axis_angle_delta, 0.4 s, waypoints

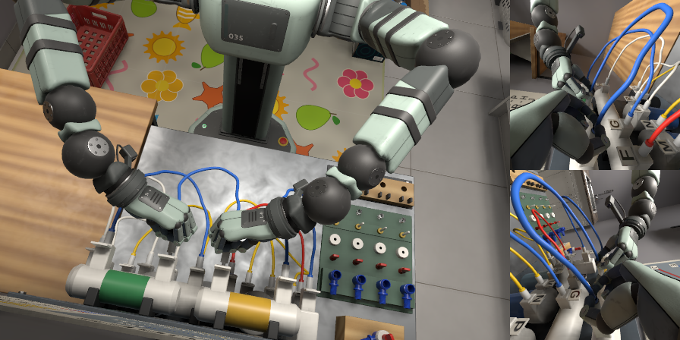R 632 -48 328, 47 23 -85, 0 97 26, 0, tips 15 29 91, 16 43 92, 6 37 59, -8 34 53. L 632 34 328, 47 -23 -85, 0 97 -25, 0, tips 15 -30 90, 16 -44 92, 5 -36 59, -8 -34 53. Base. Camera 755 46 956, -41 2 -91, -17 98 10

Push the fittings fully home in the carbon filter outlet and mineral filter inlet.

right position: 0.6 0.1 -0.2; rotation: -0.20 -0.41 -0.89 0.2; gripper: 0.1; thumb: 0.1 1.6 -0.8; index: 0.3 -1.4 -0.9; middle: 0.0 0.0 -0.5; ring: 0.0 0.0 -0.3
left position: 0.7 0.0 -0.1; rotation: 0.03 -0.19 0.98 0.2; thumb: 0.1 -1.4 -0.7; index: 0.3 1.4 -0.9; middle: 0.0 0.0 -0.4; ring: 0.0 0.0 -0.3
base: 0.0 0.0 0.0
